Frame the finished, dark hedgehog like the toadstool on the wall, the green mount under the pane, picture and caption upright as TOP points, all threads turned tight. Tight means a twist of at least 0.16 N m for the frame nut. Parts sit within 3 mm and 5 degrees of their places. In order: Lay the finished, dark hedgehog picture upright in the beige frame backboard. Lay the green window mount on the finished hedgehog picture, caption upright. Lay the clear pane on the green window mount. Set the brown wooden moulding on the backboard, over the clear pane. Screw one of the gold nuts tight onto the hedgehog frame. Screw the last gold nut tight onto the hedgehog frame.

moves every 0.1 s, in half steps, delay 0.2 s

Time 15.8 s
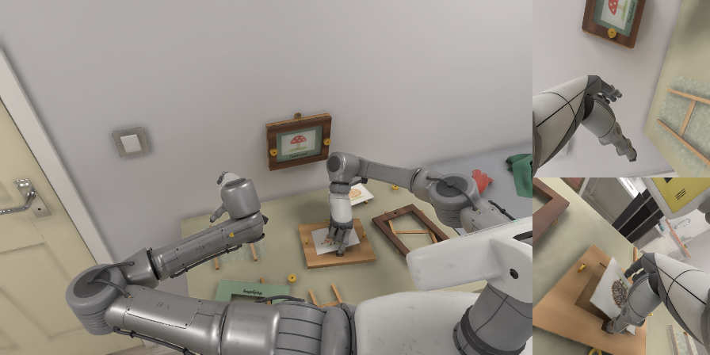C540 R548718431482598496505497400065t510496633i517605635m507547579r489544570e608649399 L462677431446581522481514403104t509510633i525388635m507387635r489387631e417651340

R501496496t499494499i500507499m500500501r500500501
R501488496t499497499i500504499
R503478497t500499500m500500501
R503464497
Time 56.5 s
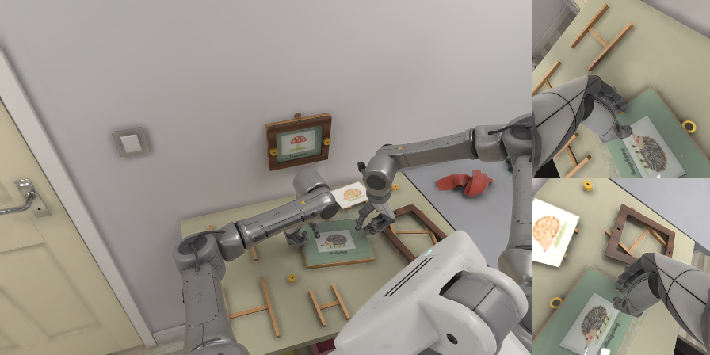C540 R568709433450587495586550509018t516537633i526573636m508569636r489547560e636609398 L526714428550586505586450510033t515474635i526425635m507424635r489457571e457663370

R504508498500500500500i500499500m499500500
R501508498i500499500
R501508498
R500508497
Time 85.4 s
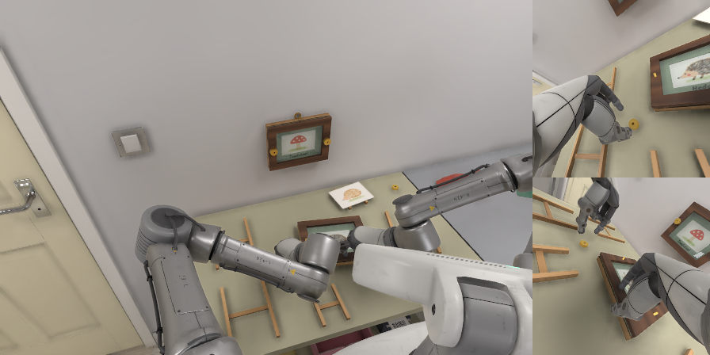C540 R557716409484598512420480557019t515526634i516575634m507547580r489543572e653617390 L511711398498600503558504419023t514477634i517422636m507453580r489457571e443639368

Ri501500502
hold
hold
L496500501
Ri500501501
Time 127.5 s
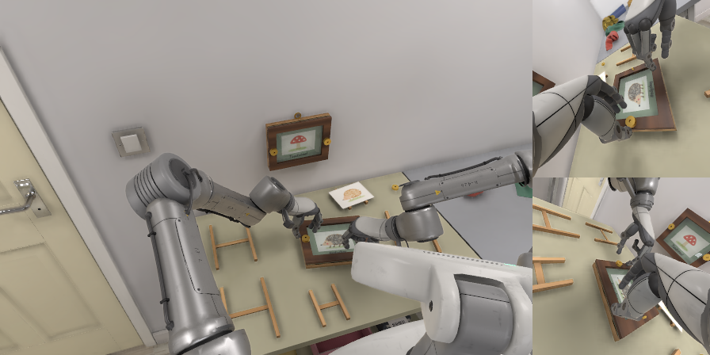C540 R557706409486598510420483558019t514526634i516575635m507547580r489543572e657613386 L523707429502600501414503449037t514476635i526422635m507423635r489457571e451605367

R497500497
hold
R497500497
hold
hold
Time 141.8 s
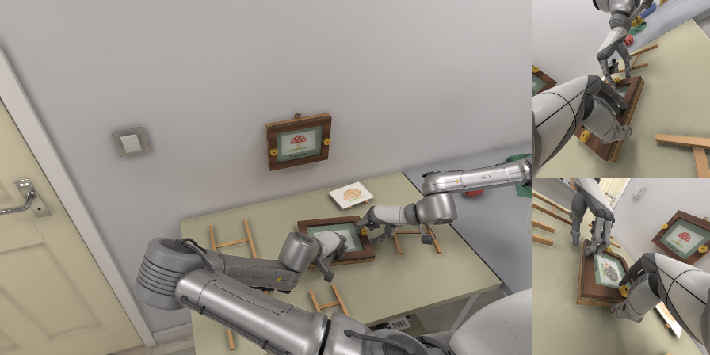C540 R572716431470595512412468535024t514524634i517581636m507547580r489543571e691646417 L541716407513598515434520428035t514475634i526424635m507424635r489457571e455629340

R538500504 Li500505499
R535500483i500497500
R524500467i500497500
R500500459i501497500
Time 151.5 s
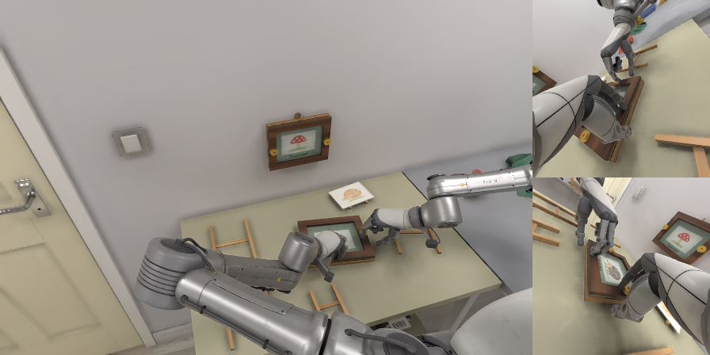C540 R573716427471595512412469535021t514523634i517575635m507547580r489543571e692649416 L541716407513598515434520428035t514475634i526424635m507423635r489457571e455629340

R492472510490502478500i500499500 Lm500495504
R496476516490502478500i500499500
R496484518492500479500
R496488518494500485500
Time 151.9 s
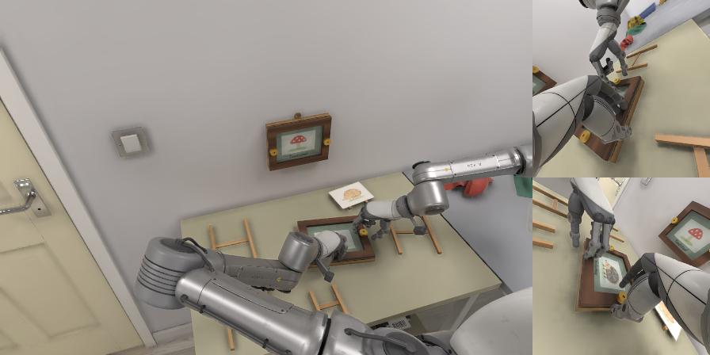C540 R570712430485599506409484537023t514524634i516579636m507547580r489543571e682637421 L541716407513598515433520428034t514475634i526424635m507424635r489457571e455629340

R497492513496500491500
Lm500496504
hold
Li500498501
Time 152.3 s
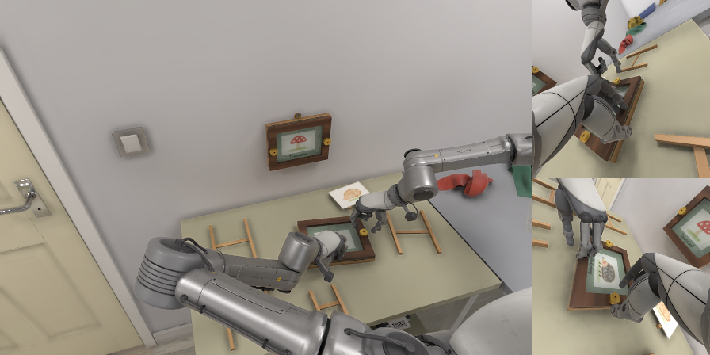C540 R570709433497600501408497538023t514524634i516578636m507547580r489543571e676631422 L541716407513598515433520428034t514475634i526424635m507424635r489457571e455629340

hold
R501506502501500502500
R501516502501500504500e498506501
R502524501502500508500e502512499
R502522499505500511500e512522497 Le509494520
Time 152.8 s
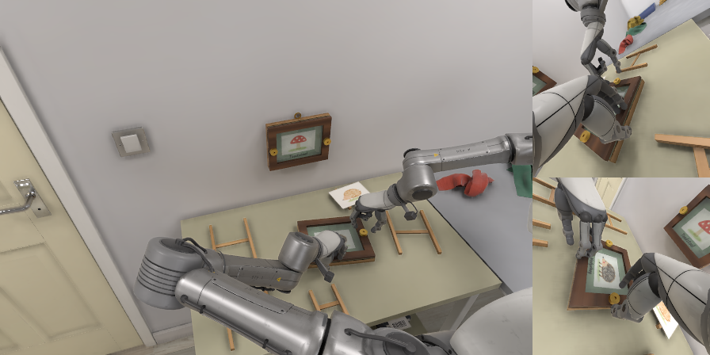C540 R569709433497600501408497538023t514524634i516578636m507547580r489543571e676631422 L541715407513598515433520428034t514475634i526424636m507424636r489457571e455629340

R506518500508500516500e530534494 Li500498500
R515514500511500526500e548544485
R523512502512500530500 Li500499500
R530508503511500526500
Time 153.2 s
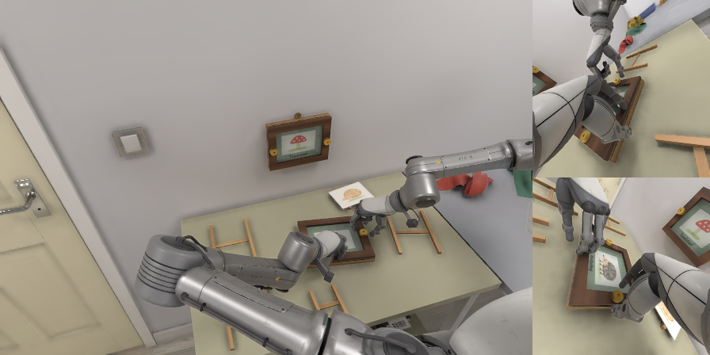C540 R570714434489599505408488538023t514524634i516578636m507547580r489543571e679635422 L541715407513598516433520428035t514475634i526424636m507424636r489457571e455628340

R534506503507500517500 Lm501496503
R538504502502500508500
R537500490
R529500470i501497500 Li499501499
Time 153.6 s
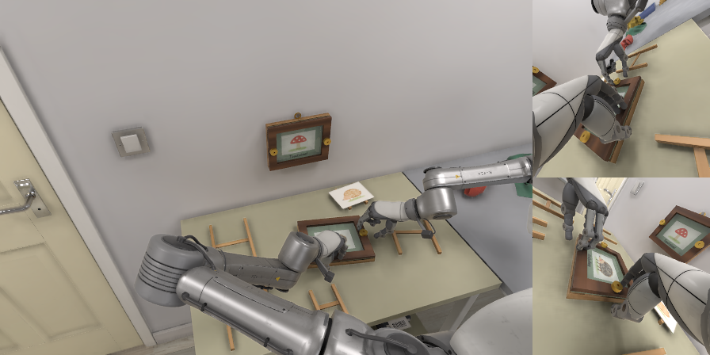C540 R575716435471595512412468536024t514524634i516580636m507547580r489543571e692645417 L541715407513598516433520428035t514475634i526423636m507424635r489457571e455628340

R508500459
R483500457
R466500472i501500500 Li500501500
R461500500i500501500
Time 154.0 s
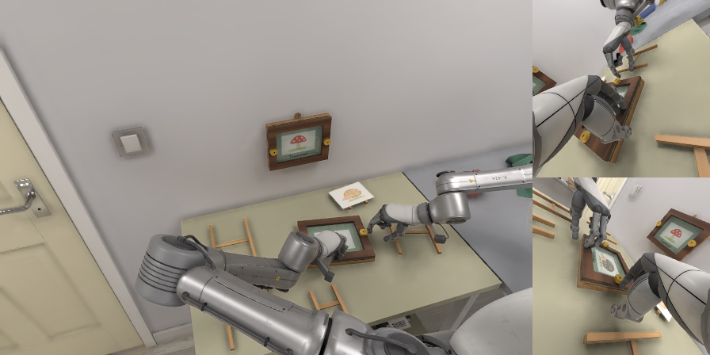C540 R581716430470594512413467536023t514523634i516577636m507547580r489543571e699647413 L542716407513598515433520428034t514475634i525424635m507424635r489457571e455628340

R466502521
R478500535i498505500 Li500501501m500496504
R498498540i498506500
R517500535 Li500502500
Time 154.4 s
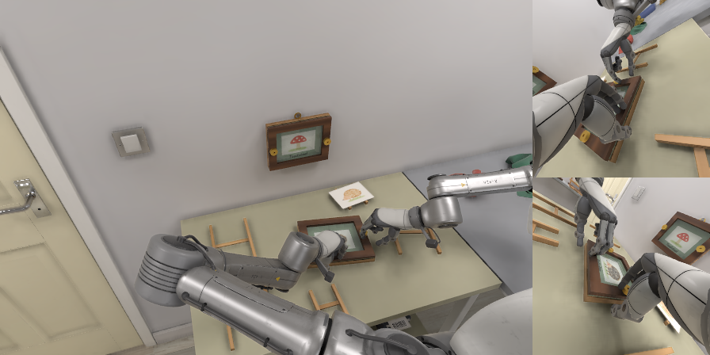C540 R573716428470595512412468536021t514523634i518574635m507547580r489543571e693650416 L541716407513598516434520428035t514475634i525423635m507424635r489457571e455628340

R532500520i499499500
R540500504i499498500 Li501502500
R536500486i500496500
R522500465i501496500
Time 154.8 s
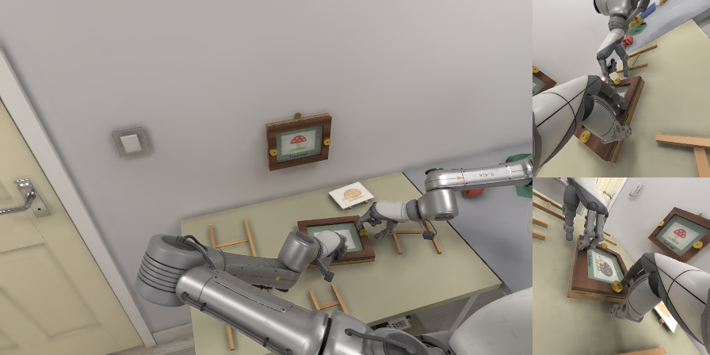C540 R576716435470595512412468536025t514524634i515583635m507547580r489543571e694645416 L541715407513598515433520428034t514475634i525424635m507424635r489457571e455628340

R506498459499500496500
R493494467495500489500
R487486483493500483500
R484476500491500480500
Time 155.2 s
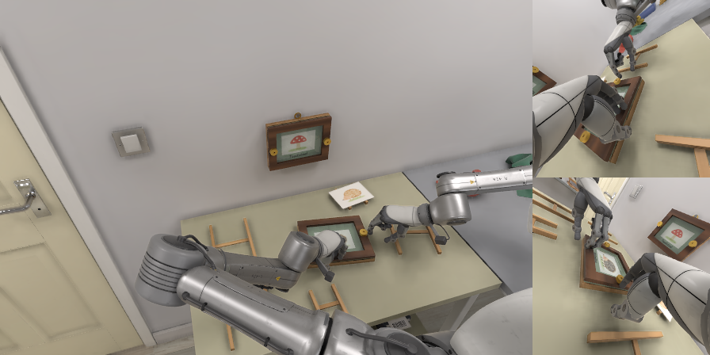C540 R581716429471595512412468536023t514523634i516578635m507547580r489543571e699647413 L542715407513598515434520428034t514475634i526425636m507425635r489457571e455628340

R474474513490500476500
R461478525490500476500
R456482528491500480500
R459488525494500485500 Li500501499
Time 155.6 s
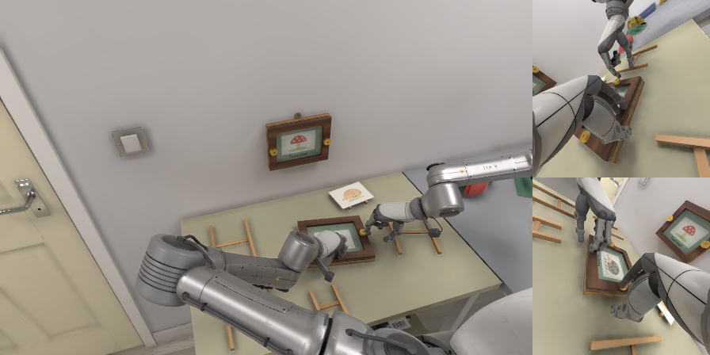C540 R578712428485599506409484538023t514523634i516578635m507547580r489543571e690637418 L541715407513598515434520428034t514475634i526424636m507424635r489457571e455628340

R472492518497500490500
Lm500495503
hold
hold
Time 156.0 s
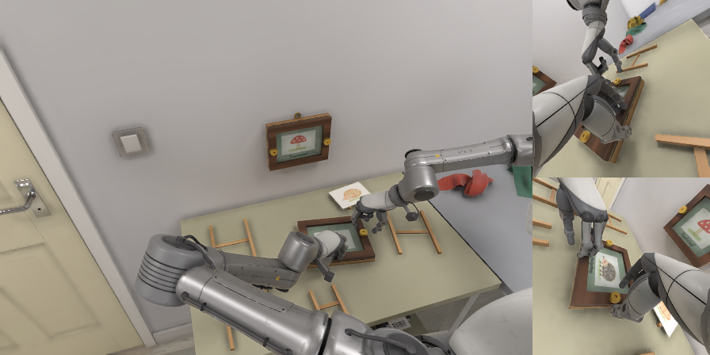C540 R570709433498600501408498538023t514523634i516578635m507547580r489543571e676631422 L541716407513598515433520428034t514475634i526425635m507424635r489457571e455628340

R500500500t500499501i500502501m499500501 Li500500501
Rt499492502i501510502m499501512 Lm500496504
Rt497481502i503521502m498513535 Li500499501
Rt496473499i507526499m499544549
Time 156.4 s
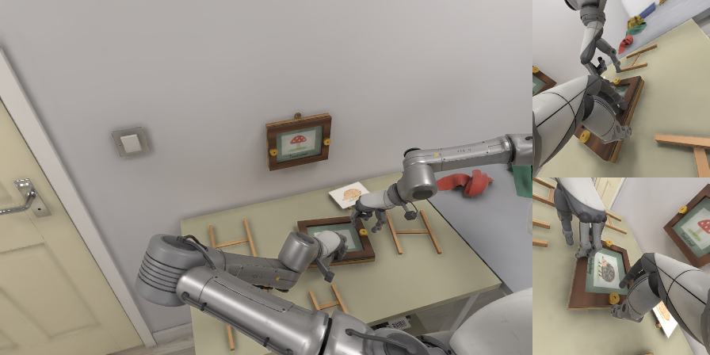C540 R570709433498600501408497538024t514523634i516579636m507547580r489543571e676631422 L541716407513598515433520428034t514475634i526425635m507424635r489457571e455628340

Rt496476497i505520497m500556539
Ri506512497m502548516
Rm502526502
hold
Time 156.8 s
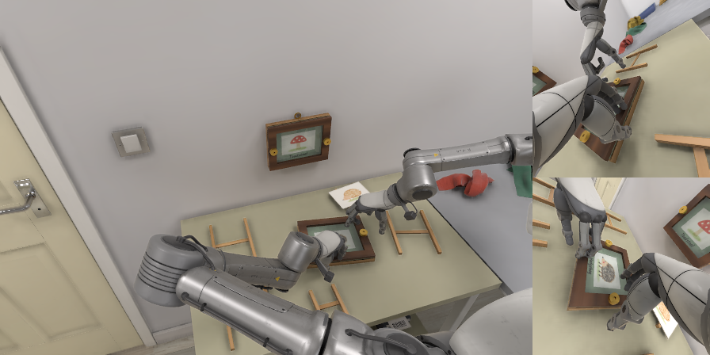C540 R569709433498600501408497538085t510496634i522607636m505587633r489543571e676631422 L541715407513598515433520428034t514475634i526425635m507424635r489457571e455628340

Li500498500
hold
Re488476501
Re478446502
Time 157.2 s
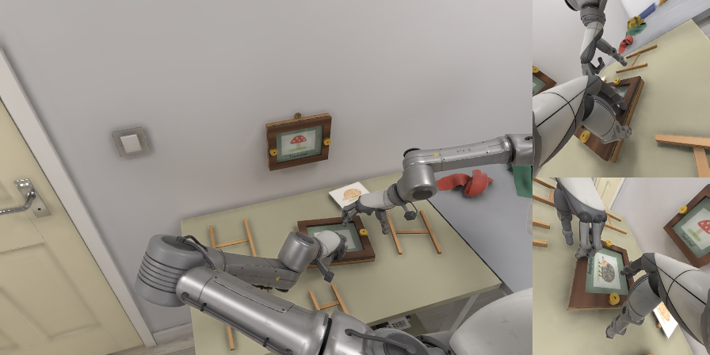C540 R570709433498600501408497538104t509490633i526612635m507612635r489543571e676631422 L541715407513598515433520428034t514475634i526425635m507424635r489457571e455628340

R500500500e463426499 Lm500496504
Re458424497 Li500499501
Re455428493
Re446426489
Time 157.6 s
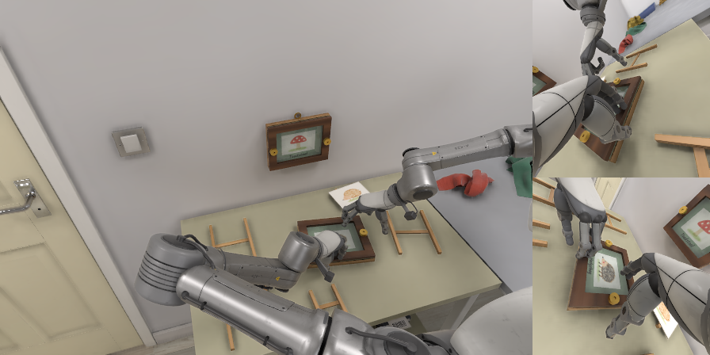C540 R569709433497600501408497538104t509490633i526612635m507612635r489543571e671621422 L541716407513598515433520428034t514475634i526424635m507424635r489457571e455628340

Re441428487 Lm501497503
Re438432483
Re430436479
Re426442476
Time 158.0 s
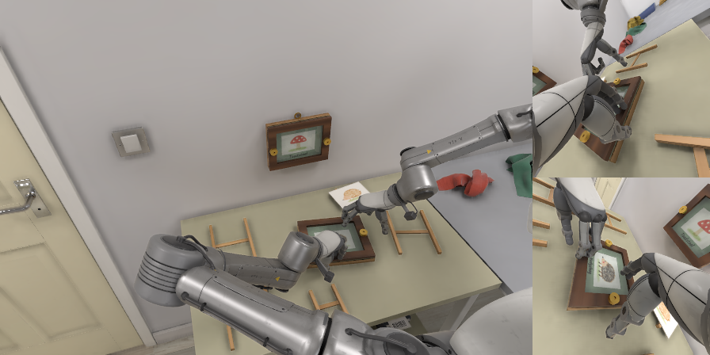C540 R570709433497600501408497538104t509490633i526612635m507612635r489543571e660605420 L541715407513598515433520428035t514475634i525424636m507424636r489457571e455628340

R499500498500498500500t501506501i500495501m500497500e427450474
R501502498500494500500t501509501i500491501m500493500e431462475 Li500500499
R502502499500492500500t502511500i500489500m500491500e440470476
R502502499499490498500t502510500i500490500m500490500e452480482
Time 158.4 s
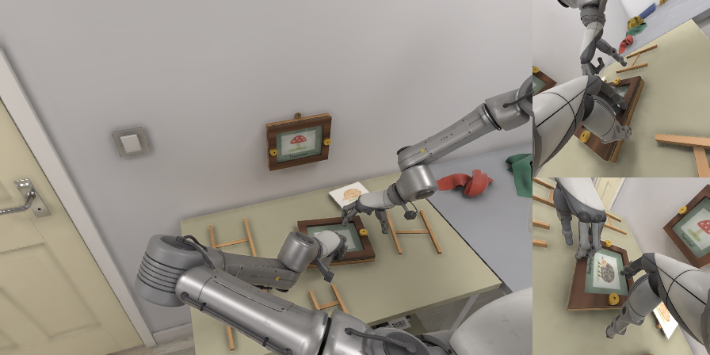C540 R569709434497600501407497538103t509492633i526611635m507612635r489543571e645592415 L541715407513598515433520428035t514475634i526424636m507423636r489457571e455628340

R502500499499488498500t502510500i500490500m500490500 Lm500498503
R502502499500486500500t502510500i500490500m500489500
R500502500502484499500t502510500i500490500m500489500
R500504500502484499500t502511500i500490500m500489500 Li500501501
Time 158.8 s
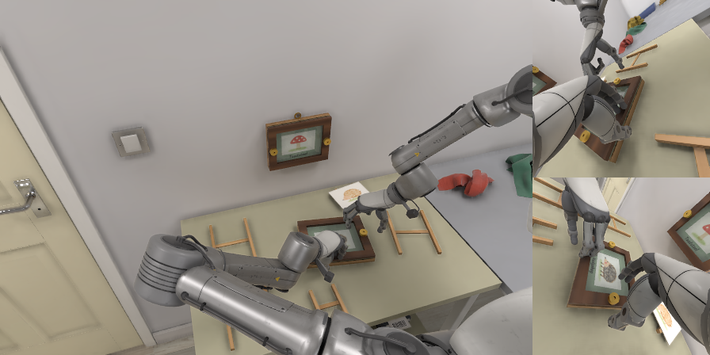C540 R570709434497600500405497531076t511506634i526596636m507599635r489543571e636587411 L541716407513598516433520428035t514475634i526424635m507424635r489457571e455628340

R500504500500484500500t502510500i500489500m500490500
R502506499500484500500t501509500i500495500m500490500
R502506499500482500500t500502500i500495500m500495500
R502508499500482500500t500502500i500496500m500495500e490512503 Li500501500
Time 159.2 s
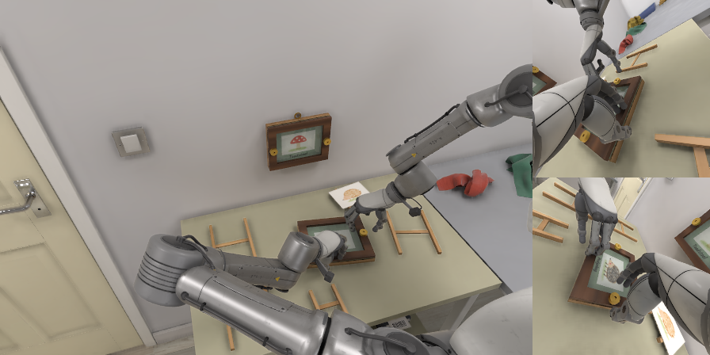C540 R569710434497600501402497519048t513519634i526582636m507585635r489543571e632586410 L541716407513598515433520428035t514475634i526424636m507424635r489457571e455628340

R502508501500484500500t500499500i500499500m500499500e495514505 Lm500499503
R502508501500486500500t501510499i500495499m500495499r500501499e498512507
R502506499500486500500t500501500i500499500m500499500r500500501e495512505
R502506499500486500500t500502500i500498500m500498500r500500501 Li500501500
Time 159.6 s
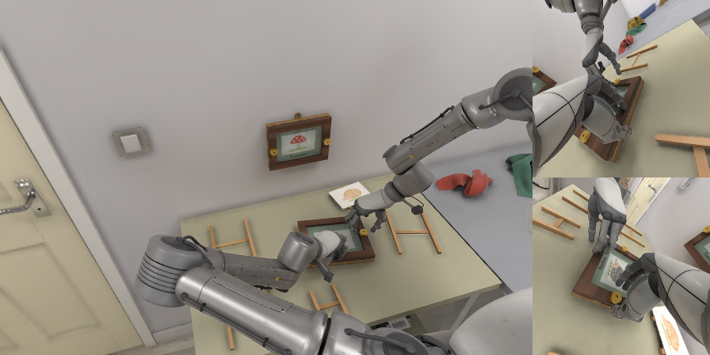C540 R570712434497600500400497505039t514523634i526577636m507578635r489543571e630588410 L541716407513598515433520428035t514475634i526424636m507424635r489457571e455628340

R500508500500488500500t499497501i500502501m500501501
R501508502500490500500i500501500m500501500
R502506499500490500500
hold
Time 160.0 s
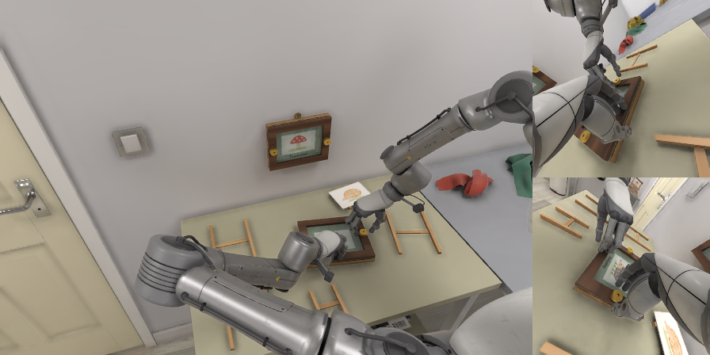C540 R570713434497600500400497495034t515526634i526576636m507576635r489543571e629590411 L541715407513598515433520428034t514475634i526424636m507424635r489457571e455628340

hold
hold
hold
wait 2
R501498502
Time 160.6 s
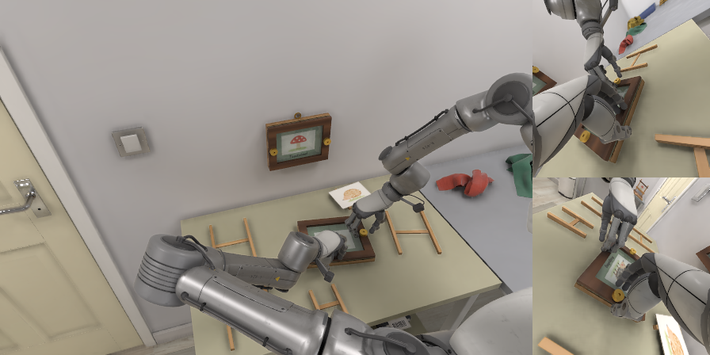C540 R570714434497600500400497491036t514524634i526576635m507577635r489543571e628591411 L541715407513598515433520428034t514475634i526424636m507424635r489457571e455628340

hold
Li500501499
hold
Rt501504500i500497500m500498500
Rt501507500i500494500m500494500
R502500499500502500500t502510500i500491500m500491500 Li500499501
Rt502511500i500490500m500490500
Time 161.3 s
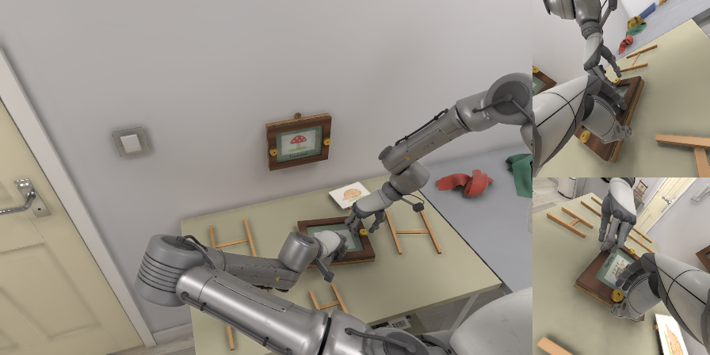C540 R570714434497600500400497491035t514525634i526576635m507576635r489543571e628591411 L541716407513598516433520428034t514475634i526425635m507424635r489457571e455628340

Rt501504500i500495500m500495500
Rt500499499i500500499m500495500
R502502499498508501500t501512496i499494498m500496498r500500499
R502502499500528500500t503525491i498487496m499491495r500500497 Li500499500
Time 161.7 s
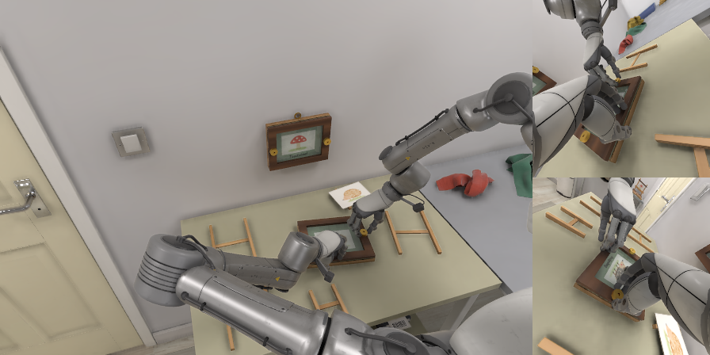C540 R570714434497600500400497492018t516533635i526568636m507567636r489543571e628591411 L541716407513598516433520428034t514475634i525425635m507424635r489457571e455628340

R501500498500544500500t504532488i497484495m499488494
R499500498500554500500t504532487m499488494r500500497
R497500497500562500500t504534486i497482494m499487494r500500497 Lm500499503
R499500496500568500500t504534485r500500497e609568544
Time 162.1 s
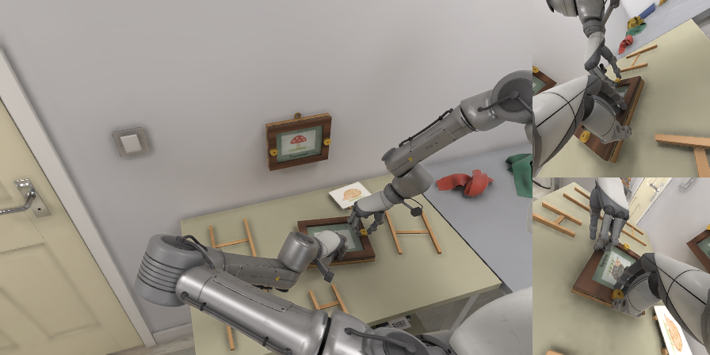C540 R570714434498600500401498511015t516535634i526567635m506565634r489543569e632590412 L541716407513598516433520428034t514475634i525425635m507424635r489457571e455628340

R499500496498572501500t504535485r500500497e594584542
R499500498501578502500t504534485i497483493r500501497
R498500499502580501500t503533486r500501497e496550516
R495500497502578499500t503532486m501489495r500501497
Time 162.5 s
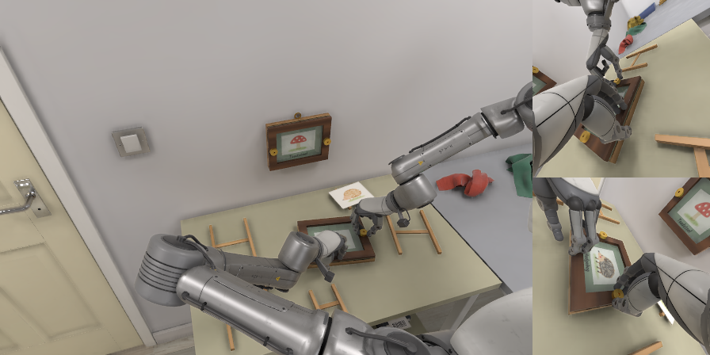C540 R570714434499600501418499558014t516535634i526566636m505564634r489543565e651601419 L542716407513598515433520428034t514475634i525425635m507425635r489457571e455628340

R493500498500572500500t503532486r500501498 Li501499501
R496500499500566500500t503532487m500489495r500501498
R496500499502562499500t503532487i497484494r500501499
R494500500502556499500t503532487r500501499
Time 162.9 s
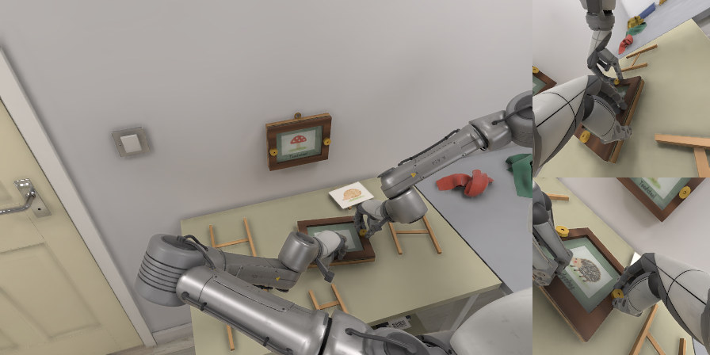C540 R570714433499600502458498591014t516535634i526566636m506564634r489545562e646609421 L541716407513598516433520428034t514475634i525424635m507424635r489457571e455628340

R494500502500552500500t503532487 Li500498500
R494500502500550500500t503531487m500490495
R494500502502548499500t503531487
R494500502502548499500t503531487
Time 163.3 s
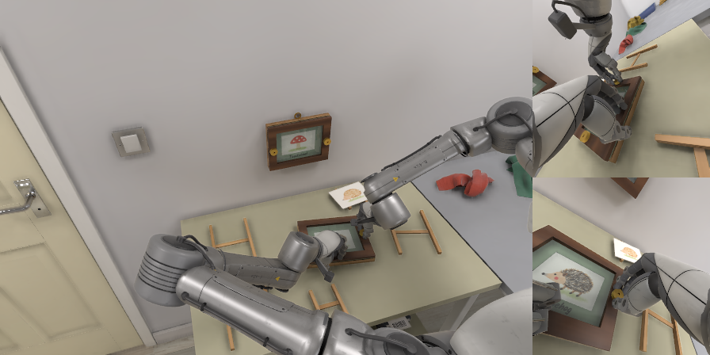C540 R570714433500600502502498600014t516535634i526566635m506564634r489546560e637613421 L541715407513598515433520428034t514475634i526424636m507424635r489457571e455628340

R495500503500550500500t503531487
R495500503500550500500t503531487m500489495 Li501500500
R495500503501548502500t503532487
R495500503502548501500t503532487 Li500501500
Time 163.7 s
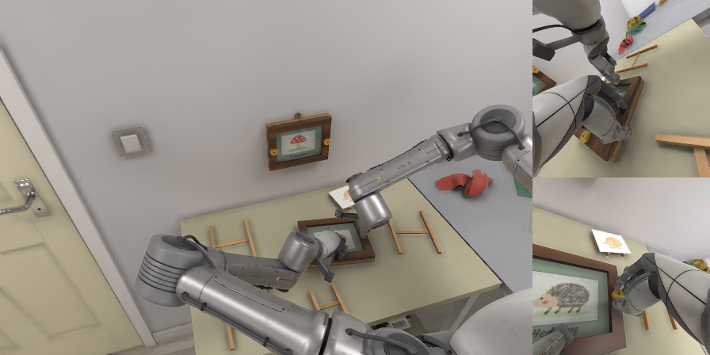C540 R570714433501600502542498591015t516535634i527566635m506565634r489546560e629617420 L541716407513598516433520428035t514475634i526423636m507424635r489457571e455628340

R495500505502550499500t503531487
R495500505500550500500t502531487
R495500505501550502500t503531487
R498500507501550502500t503531487
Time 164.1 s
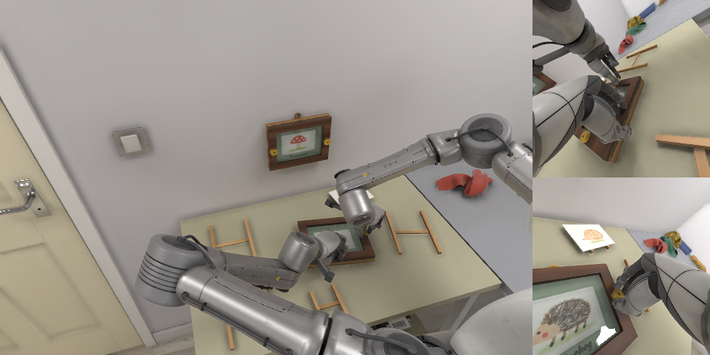C540 R570714433502600501572497569015t516535634i527566635m507565635r489546560e623622419 L541716407513598516433520428035t514475634i526423636m507424635r489457571e455628340

R499500504500550500500t503531487m499487494 Li499502500
R501500502502548499500t503531487m499485493e482520494
R501500502502548499500t502530488e479506491
R502500501500548500500t501523492i497490496m500488495
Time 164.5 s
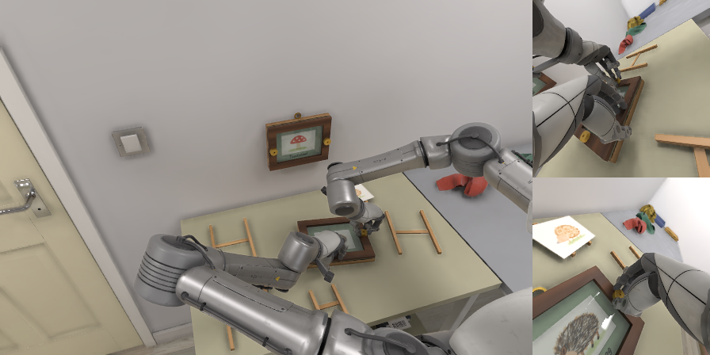C540 R569714433502600500592498538014t516536634i526564635m507567635r489546560e620628419 L541716407513598516433520428035t514475634i526423636m507424635r489457571e455628340

R502498501500540500500t501526490i497489496m500486494
R502500499500522500500t502529488i497488495m500485493 Lm500499502
R502500499t502532486i496486494m499483492 Li499502499
Rt502532486m499483492 Li499502499
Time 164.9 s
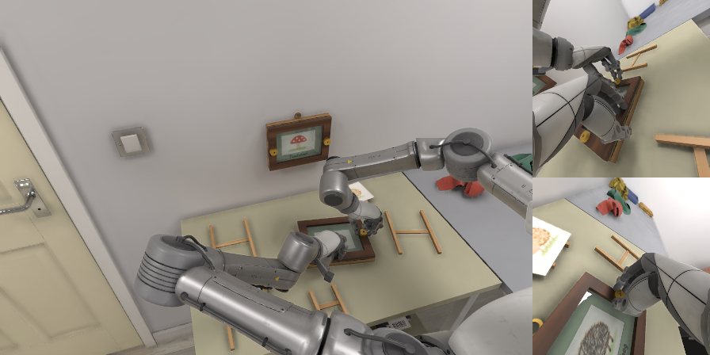C540 R569714434503600500600497505014t516535634i527564635m506567635r489546560e617630418 L541716407513598515433520428035t514475634i526424636m507424635r489457571e455628340

Rt502532486
R502498499500508500500t502532486e491494496 Li500503500m501499503
R502500499500524500500t502532486e490494494
R502500499500538500500t502532486
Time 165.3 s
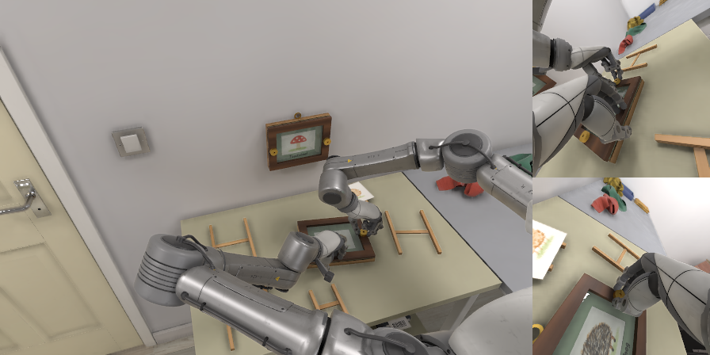C540 R569714434503600500600497502014t516536634i526564635m506567635r489546560e617631418 L542716407513598515433520428035t514475634i525424635m507424635r489457571e455628340

R502498499500542500500t502532486
R502500499500536500500t502532486
Rt502532486
R501498496499506502500t502532486i498488495m500481491 Lm500498503
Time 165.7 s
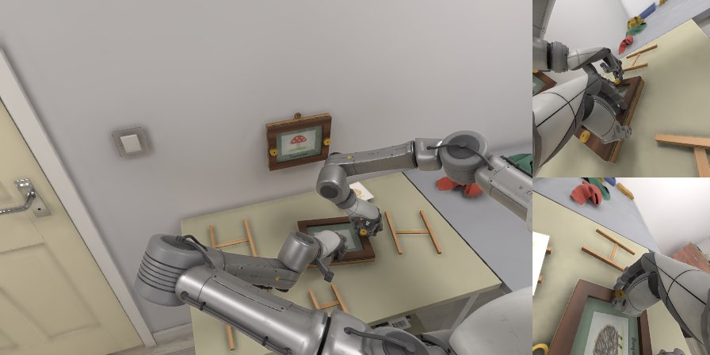C540 R569714434503600500598497479014t516536634i526564635m506567635r489546560e615632417 L541716407513598515433520428034t514475634i526424635m507424635r489457571e455628340

Rt501531487i498489496
Rt501531487
R500498494t500519493i498493498m499488495
R498498492500498500500t500503499i500499499m499498499
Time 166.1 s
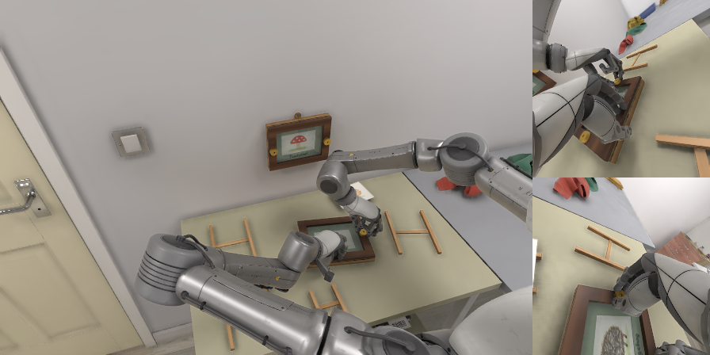C540 R569714435502600499595498470013t516536634i526562634m508569635r489546560e616633417 L542716407513598515433520428034t514475634i526424635m507425635r489457571e455628340

R497498490t500500499i500500499m499500500
Rt500499500i500500499m500501500 Lm500497503
Ri499500500
R500494494m500501500
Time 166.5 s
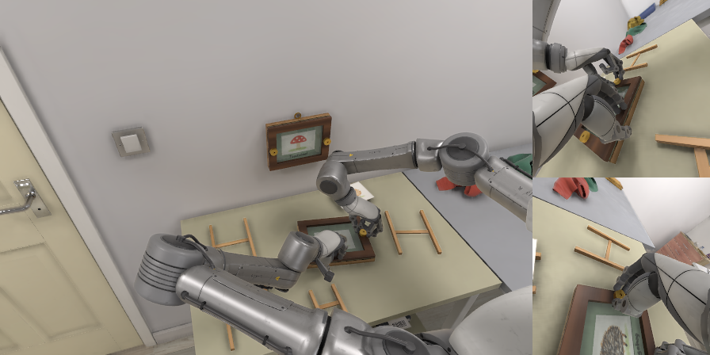C540 R569714434502600499595497470017t516534634i527565634m507570636r489546560e616633417 L542716407513598515433520428034t514475634i526424635m507425635r489457571e455628340

R499486496t500498500i499501500m500504500
R499478498t499493499i499506499m500507499r500498504e495480497
R500474500t498490500i499511500m500508500r500499506e493472496
R502474501t499493500i499509500m500504500r500499506e493472496
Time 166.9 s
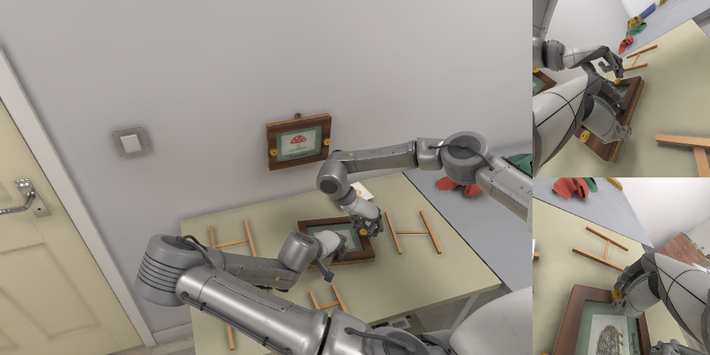C540 R569712433502600499596498470021t516533634i526568635m507571636r489546560e616632417 L541716407513598515434520428035t514475634i525424635m507424635r489457571e455628340

R502480501r500499506e497480497 Li500504500
R502490501r500499505
R502496499i501500501
Lm500498503
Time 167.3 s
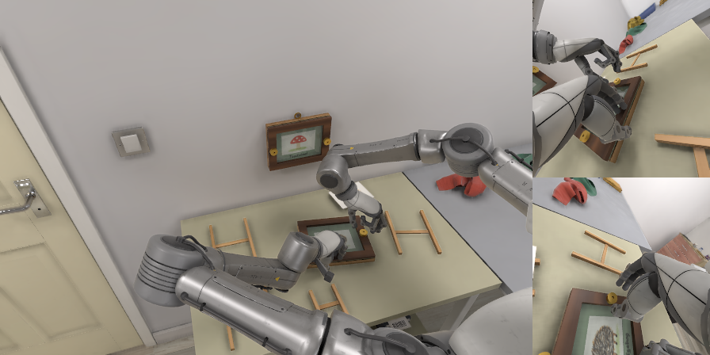C540 R569707433502600499596498471038t514524634i525578635m507578635r489544569e615626417 L541716407513598515434520428035t514475634i526424636m507424635r489457571e455628340

Rr500500501 Li500504499
R502502501i500499500m500499500
R503508503t500505499i499497499m500497499r500500499
R503520503t500501501i500499500m500499500r500499500
R503534503t500503500i500498500m500499500r500499500
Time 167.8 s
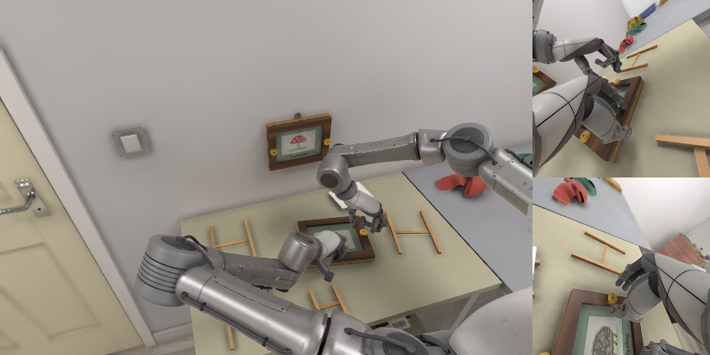C540 R569707433502600499596498471038t514524634i526577636m507578635r489544571e616625417 L541716407513598515433520428034t514475634i526425635m507424635r489457571e455628340

R502536501t500499500i500501500m500501500r500500501
R502520499t500499500 Li499502500
hold
hold
